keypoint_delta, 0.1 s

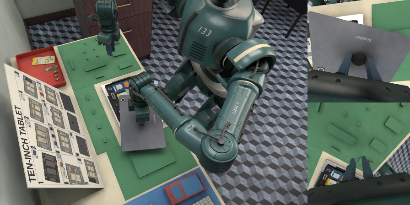R -149 751 768, 0 100 0, 32 0 95, 18. L -8 781 448, 0 100 0, 12 0 -99, 37. Base. Camera 1693, 4 83 55, 100 -5 0

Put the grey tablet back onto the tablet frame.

R500500499500500501500499501 L494499518506500513493500490 B500500500
